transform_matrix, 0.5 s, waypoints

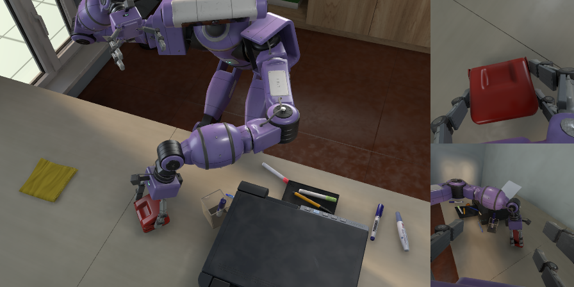R 448 -117 380, 61 74 -27, 78 -62 4, 128. L 778 29 62, 29 -27 -92, -68 -73 0, 104. Camera 1275 546 1211, -55 -30 -78, -40 91 -7
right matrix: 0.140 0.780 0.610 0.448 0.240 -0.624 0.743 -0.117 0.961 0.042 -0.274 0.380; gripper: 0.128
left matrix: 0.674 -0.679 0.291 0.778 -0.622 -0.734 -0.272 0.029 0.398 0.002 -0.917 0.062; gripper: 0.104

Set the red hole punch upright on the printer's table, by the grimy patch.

right matrix: 0.140 0.780 0.609 0.448 0.239 -0.624 0.744 -0.117 0.961 0.042 -0.274 0.380
left matrix: 0.768 -0.538 0.348 0.815 -0.488 -0.843 -0.226 0.042 0.415 0.004 -0.910 0.048; gripper: 0.094
